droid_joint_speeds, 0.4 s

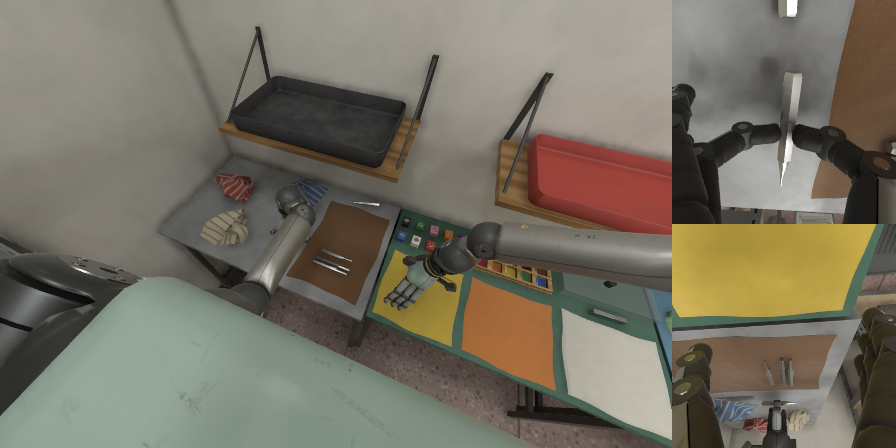R joints 86 26 -125 101 -35 -3 -20, 462 -41 107, 0 34 -94, -100 0 0, 126, tips 0 -75 145, 23 74 147, 0 74 147, -23 74 147. L joints 15 5 0 76 58 -92 24, 512 361 25, 0 7 -100, -10 -99 -7, 8, tips 0 16 128, 23 -81 144, 0 -10 131, -23 -89 140. Torso joints 829. Base. Head 23 54. Camera 123 29 806, 53 22 -82, 39 -92 0

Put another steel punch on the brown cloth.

[0.00, 0.00, 0.00, 0.00, 0.00, 0.00, 0.00, 0.00, 0.000, 0.000, 0.000, 0.000, 0.000, 0.000, 0.000, 0.000, 0.000, 0.000, 0.000, 0.000, -0.04, 0.11, -0.21, 0.16, 0.04, -0.18, 0.00, 1.00, 0.000, 0.000, 0.000, 0.000, 0.000, 0.000, 0.000, 0.000, 0.000, 0.000, 0.000, 0.000, 0.000, 0.000, 0.000, 0.000, 0.00, 0.00]
